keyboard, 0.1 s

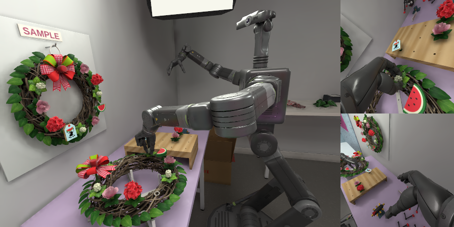R 48 27 1246, 7 88 -48, -99 0 -14, 96, tips 15 -12 123, 21 106 124, 4 106 125, -13 107 122, -28 104 102. L -122 360 666, -1 100 1, 57 1 -82, 12, tips 15 -31 124, 24 -58 125, 6 -58 125, -10 -42 58, -22 -41 53. Base. Camera 404, -2 27 96, 100 7 0

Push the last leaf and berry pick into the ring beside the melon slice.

R> a1 L> a1 r1 x12
